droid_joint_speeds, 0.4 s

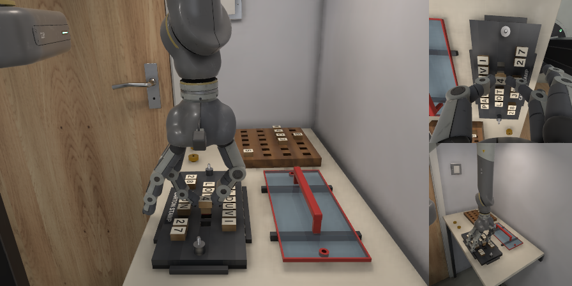R joints 19 45 3 133 -51 3 -136, 399 -95 64, 0 0 -100, -98 20 0, 18, tips 0 -22 175, 30 95 176, 0 20 177, -30 95 176. Torso joints 950. Camera 347 -590 354, 13 92 -36, 99 -16 -4

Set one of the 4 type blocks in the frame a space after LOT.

[-0.01, 0.02, -0.02, -0.01, 0.00, -0.02, 0.01, 0.98, 0.000, 0.000, 0.000, 0.000, 0.000, 0.000, 0.000, 0.000, 0.000, 0.000, 0.000, 0.000, 0.000]
